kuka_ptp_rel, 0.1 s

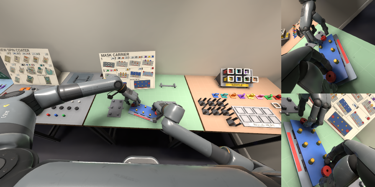R joints 3 45 -49 134 4 -72 48, 418 -98 48, 0 0 -100, 96 28 0, 33, tips 16 22 123, 26 72 124, 6 72 124, -13 40 66. L joints 53 57 -68 108 97 -53 -49, 482 71 49, 0 1 -100, 16 99 1, 33, tips 17 -22 124, 26 -72 125, 6 -72 124, -13 -40 66. Torso joints 722. Base. Camera 126 2 620, 62 2 -78, 3 -100 0

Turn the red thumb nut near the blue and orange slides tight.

R: PTP_REL {A1 2.63, A2 4.45, A3 0.36, A4 0.14, A5 9.57, A6 5.40, A7 -8.95}
R: GRIP(33.4)
L: PTP_REL {A1 -3.33, A2 1.19, A3 0.63, A4 3.53, A5 -10.95, A6 2.81, A7 14.40}
L: GRIP(33.6)
L: SET_ring({ring_x 0.2, ring_y 0.5, ring_z 1.0})
